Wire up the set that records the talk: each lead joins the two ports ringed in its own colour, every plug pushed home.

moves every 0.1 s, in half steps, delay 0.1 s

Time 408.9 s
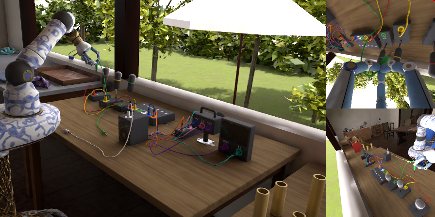C518 R415591713565576496500506600001t500491633i505503630m493506633e389526638

R577570491487484500500
R578572490487484500500
R577572491487486500500
R573572493488486499500
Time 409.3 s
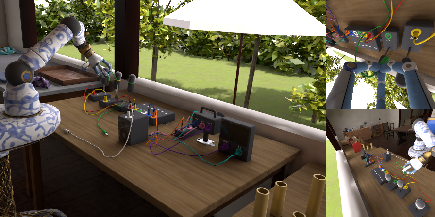C518 R432608711566575495488517598001t500491633i505503630m493506633e397533638

R566574492491488500500
R554572491493490499500e531542504
R536560495496494500500
R519546497
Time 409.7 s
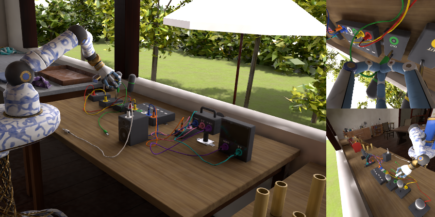C518 R444623710566575495482523596001t500491633i505503630m493506633e403541640

R506528499i493496495m511492491
Rt500507495i495497497m509493493
hold
hold
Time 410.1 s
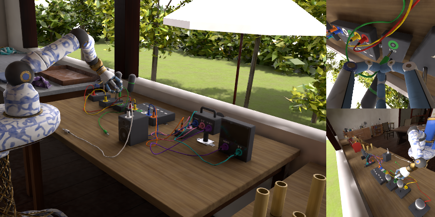C518 R445627710566575495481522596001t500491633i505503630m493506633e404543640

hold
R499502498500500496500
R499504498500500491500
R497508499498500488500
R498510496497500486500
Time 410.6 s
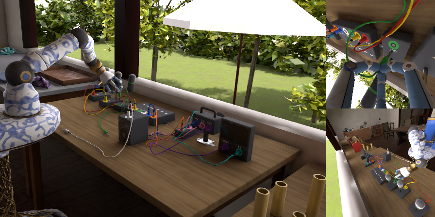C518 R445628710569572495482523596001t500491633i505503630m493506633e402544642

R498508496498500488500
R498504496500500491500
R499502498500500496500
hold
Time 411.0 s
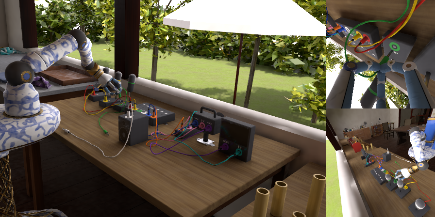C518 R444629709575566494484526595001t500491633i505503630m493506634e400545643

hold
hold
hold
R499502498498500505500
R499504498498500510500
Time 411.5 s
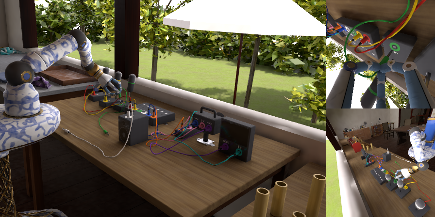C518 R444629709574567494484526595001t500491633i505503630m493506634e401545643

R499506498498500513500
R499506498498500513500
R502504499498500510500
R504504500
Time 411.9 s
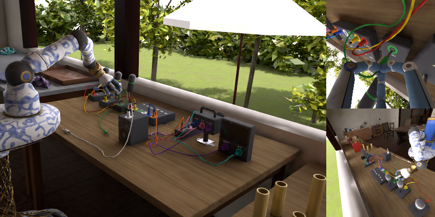C518 R444631709568573493482526595001t500491633i505503630m493506634e403545642

R503504501
R503504501
R503504501
R503506501
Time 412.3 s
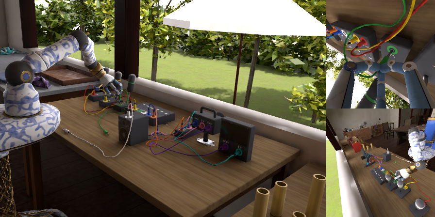C518 R445632709568573493481526595001t500491633i505503630m493506634e403546642

R500506500
R497506499
R497510499
R499510498
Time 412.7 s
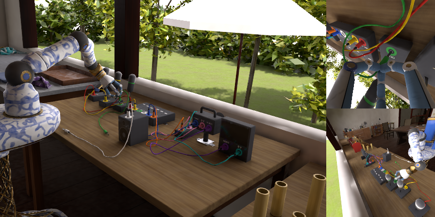C518 R445634709568573493482526595001t500491633i505503630m493506634e403547643

R500506500
hold
hold
Rt500508494i494496495m511492491
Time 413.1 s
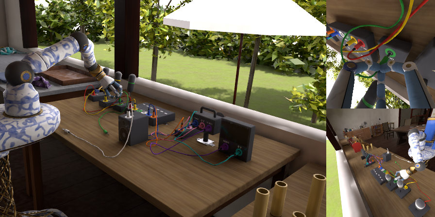C518 R445634709568573493482526595001t500491633i505503630m493506634e403548643

R500500500499500503500t500509494i492496494m512491490
R502502499499500507500
R502502499502500512500t500508494i494496495m510492491
R504504498503500519500t500509494i493496495m512492491
R504504500503500523500i492496494m512491490
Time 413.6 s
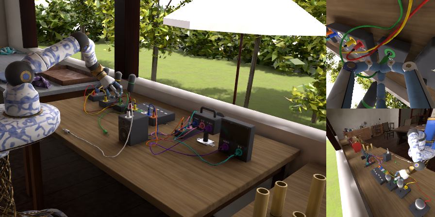C518 R445635709563578493480524595001t500491633i505503630m492506633e405547641

R504504500502500521500t500508494i494497495m511492491
R503506501502500517500t500509494i493496495
R503512501501500511500i492496494m512491490
R502522499
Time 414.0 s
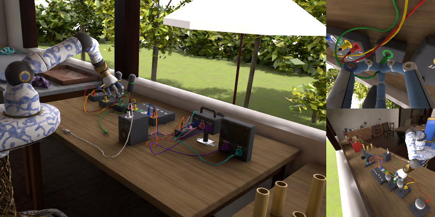C518 R445636709551586495477520595001t500491633i505503630m492506634e409548639

R502526499e509518500
R502532499
R504534498499500503500
R504534498
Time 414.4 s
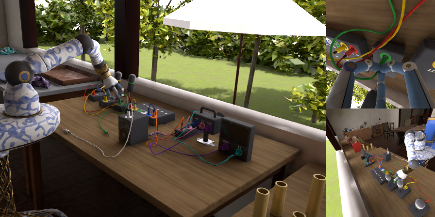C518 R445639709550586495476519595001t500490633i505503630m492506633e410551639

R504538500
R504546500
R504554498
R505504504498500501500t500508498i497498500m510494495
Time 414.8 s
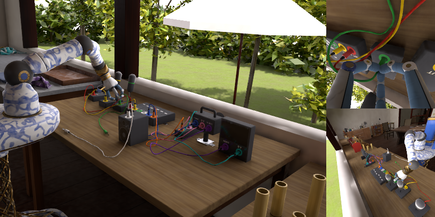C518 R445640709551586495476519595002t500489631i504502628m491505632e409552640

R505506504498500501500t500506500i499500502m508496498
R505510504502500499500
hold
hold
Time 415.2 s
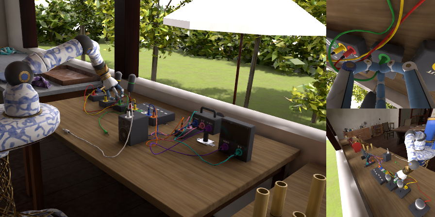C518 R445640709551586495476519595002t500489632i505502630m492505633e409551639

R504510503
R503508501
hold
R503506501
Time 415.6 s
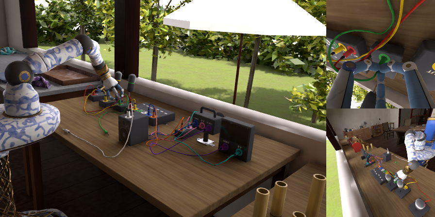C518 R445640709550586495476519595002t500489632i505502630m492506633e409550639

R502504499t500507497i497499499m508495495
R502502499i496498498m508494494
Rt500507496m509493493
Rt500508496i495497497m510493493
R500506500t500508495i494497496m510492492
R500508500t500509494i494496495m511492491
hold
Rt500510494i492496494m513491490
hold
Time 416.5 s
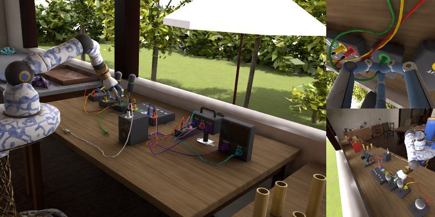C518 R445639709551586495476519595001t500490633i505503630m492506634e409550639

hold
R502502499t500508495i495497496m510492492
R502496499t500507496i496498497m509493493
R500492500t500506496i497498498m508494494
R500488500t500505497i499499499m506495495
R500488500
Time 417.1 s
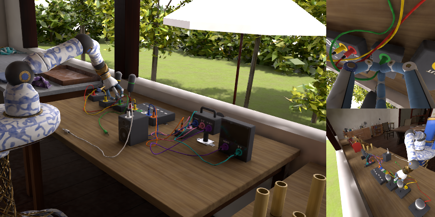C518 R445638709550586495476519595001t500491633i506503631m493506634e409549639

Rt500504497m505495496
Ri498499499
Rt500503498
Ri499500500
Rm504496497
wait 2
Rt500502498i499500500m503496497
Rt500499499i503502501m499499498
Rt500495499i506504501m495501498
Rt500494499i507505501m493502499
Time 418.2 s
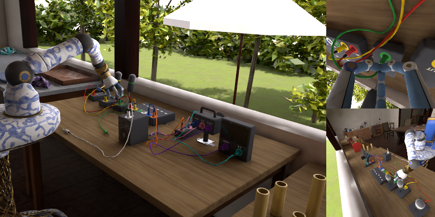C518 R445638709550586495476519595003t500490633i507504632m493506633e409549639

Rt500494500m493502500
Rt500497500m496502500
hold
Ri501500500
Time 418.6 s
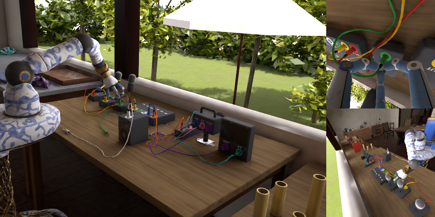C518 R445638709550586495476519595016t500484632i513508632m486508632e409549639

R498490496t500495500i505502500m496502500
R493472490
R487460468498500501500i504502500m496502500e508460473
R488458439494500501500t500498500e514446454
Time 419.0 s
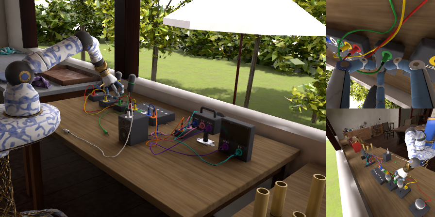C518 R443632706550586495476520595025t500479632i518510632m482510632e410543635

R489468411488498504500
R488484388481496508500
R488494372477496512500
R491498369474496514500e515458435
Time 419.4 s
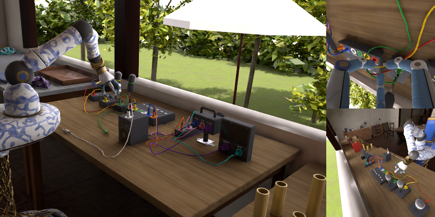C518 R441628682547587486472529591027t500478632i518510632m481511632e412530622

R492500366471496513500e514468438
R492502366470496516500
R492504366471496518500
R491508369473496517500
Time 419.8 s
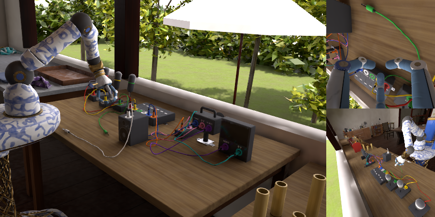C518 R439628652539587470464544582027t500478632i518510632m481511632e414522608

R492518370474496516500e510488451
R493534377476498515500e519502458
R495554401482498512500
R494568430487498509500
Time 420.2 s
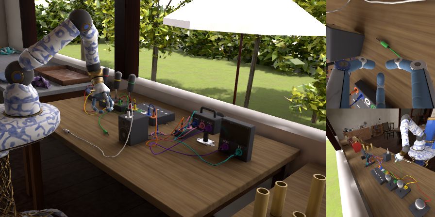C518 R437636626531585457457553573027t500478632i518510632m481511632e418522599

R496564459492500506500
R499550480495500503500
R499532494
R499514498
